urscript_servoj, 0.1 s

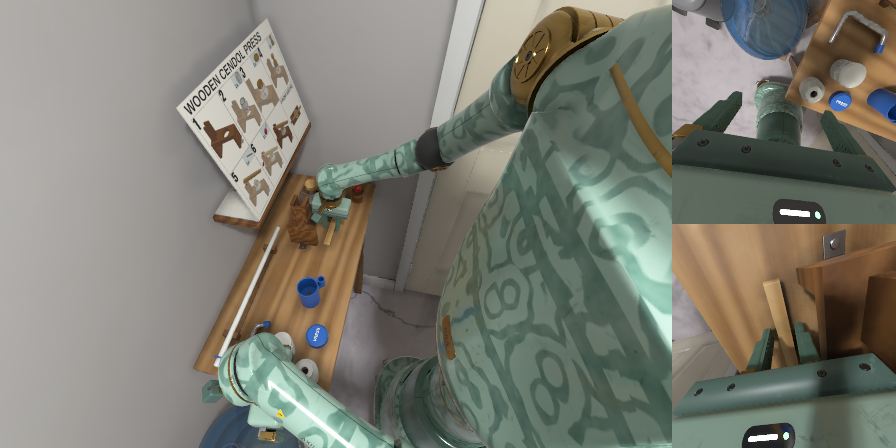R joints 13 33 -16 55 59 -73 -67, 367 -461 833, 5 -1 -100, 98 -18 5, 30. L joints 21 -5 -28 82 51 -128 75, 407 61 979, 0 0 -100, 0 -100 0, 110. Torso joints 555. Base. Camera 273 158 1620, 8 -62 -78, -100 -7 -5
servoj([0.2291, 0.5768, -0.2770, 0.9592, 1.0318, -1.2760, -1.1720]) # right
rq_move(185) # right
servoj([0.3626, -0.0879, -0.4947, 1.4360, 0.8879, -2.2322, 1.3104]) # left
rq_move(0) # left
set_torso([0.555])
set_base([0.000, 0.000, 0.0000])

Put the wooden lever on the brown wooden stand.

servoj([0.2576, 0.5540, -0.2889, 0.8789, 1.0116, -1.2205, -1.2194]) # right
set_base([0.000, 0.000, 0.0001])
